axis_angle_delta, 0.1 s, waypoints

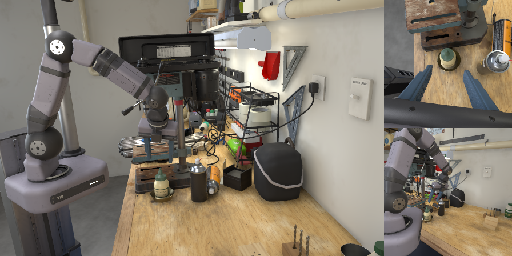R 225 327 1105, -35 30 -89, 83 55 -14, 70. Camera 981 -394 1497, -61 74 -27, 78 62 -5

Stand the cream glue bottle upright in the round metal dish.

done
